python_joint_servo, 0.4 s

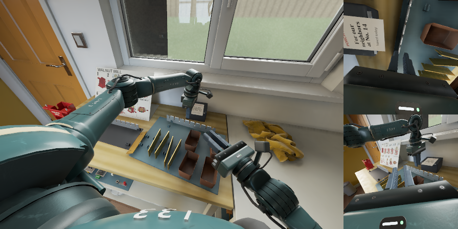R joints 29 29 -58 123 -163 22 -155, 409 80 1006, 49 87 -1, 87 -49 -1, 16. L joints 83 29 -86 59 -97 87 -53, 599 236 901, 0 2 -100, -99 -13 0, 14. Torso joints 387. Base. Head 31 39. Camera 103 44 1326, 67 40 -63, 51 -86 0
right.servo_j([0.507, 0.513, -1.010, 2.148, -2.843, 0.377, -2.713])
right.gripper.move(0.016)
left.servo_j([1.440, 0.510, -1.498, 1.026, -1.686, 1.526, -0.928])
left.gripper.move(0.014)
torso.move(0.387)
base.move(0.000, 0.000, 0.000)
head.move(0.541, 0.680)

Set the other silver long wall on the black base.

right.servo_j([0.507, 0.513, -1.011, 2.148, -2.842, 0.376, -2.713])
left.servo_j([1.415, 0.482, -1.502, 0.987, -1.694, 1.492, -0.944])
head.move(0.539, 0.680)
